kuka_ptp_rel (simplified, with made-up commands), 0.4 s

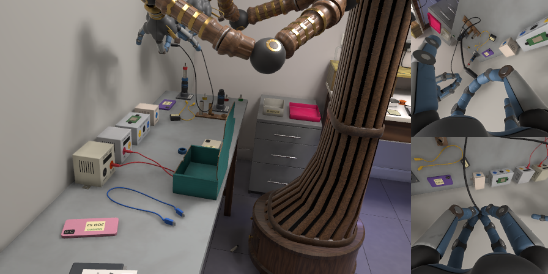R joints 16 64 -63 110 48 -103 33, 699 88 1200, 43 22 -88, 66 59 47, 10, tips 0 -13 179, 15 2 179, 0 16 180, -16 -2 179. L joints 59 64 -58 85 103 -102 -65, 706 334 1201, -2 -71 -71, 2 70 -71, 0, tips 0 7 163, 116 0 177, 0 -8 163, -119 0 176. Torso joints 441. Base. Camera 345 1701 1465, 13 -90 -42, -98 -17 5

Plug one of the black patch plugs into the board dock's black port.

R: PTP_REL {A1 0.09, A2 -0.03, A3 0.02, A4 0.07, A5 0.02, A6 0.01, A7 -0.03}
R: GRIP(0.4)
L: PTP_REL {A1 -0.03, A2 0.01, A3 -0.01, A4 0.08, A5 -0.01, A6 0.03, A7 0.09}
SET_base({forward 1.4, left 52.6, turn_left 0.01})
